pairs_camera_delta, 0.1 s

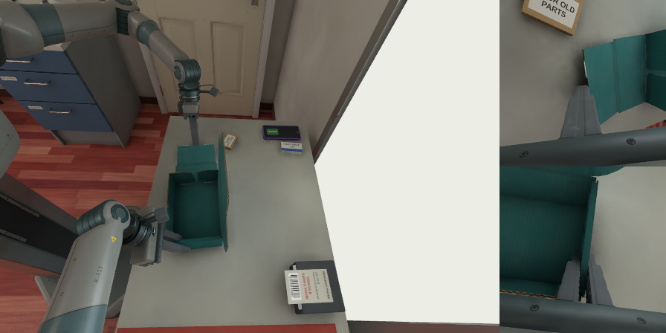R -187 230 654, 39 47 80, 13 83 -55, 9. L -207 -90 872, -2 85 52, 15 52 -84, 0. Base. Camera 713, 8 -55 -83

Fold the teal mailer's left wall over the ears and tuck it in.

R: position x=-1 y=+1 z=+3 rotation rx=+0.2 ry=-0.4 rz=+0.0 grip=-3 | L: position x=+5 y=-5 z=-40 rotation rx=-10.2 ry=+0.8 rz=-1.6 grip=+1 | base forward=+0 left=+0 turn_left=+0.0
